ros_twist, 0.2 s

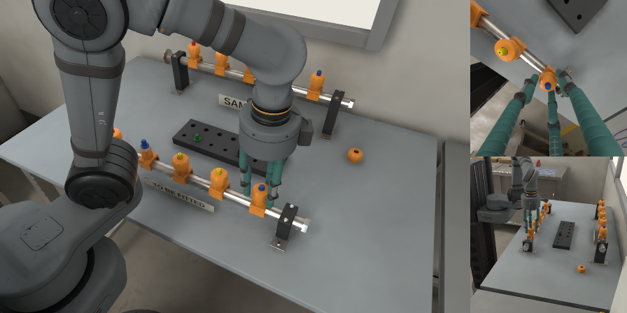R 371 -267 109, 0 0 -100, 99 -13 0, 46. Base. Camera -3 -379 600, 64 30 -71, 43 -90 1

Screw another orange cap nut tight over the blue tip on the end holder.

twist: {linear: {x: 0.000, y: 0.000, z: 0.000}, angular: {x: -0.01, y: -0.05, z: 1.99}}
gripper: {position: 0.046}
cmd_vel: {linear: {x: 0.000, y: 0.000}, angular: {z: 0.00}}
